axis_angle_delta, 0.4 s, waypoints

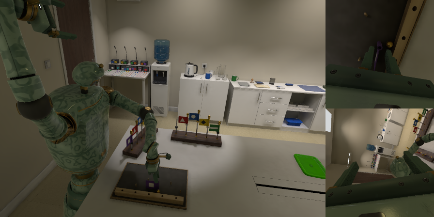R 208 -246 894, 25 95 -21, 46 -31 -84, 110. L 505 -71 93, 17 1 -98, 7 -100 0, 28. Base. Camera 685 -914 901, -17 90 -40, 98 20 3

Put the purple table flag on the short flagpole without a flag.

right position: 0.0 0.0 0.0
left position: 0.9 0.2 -4.0; rotation: -0.67 -0.72 -0.19 0.2
base: 0.0 0.0 0.0
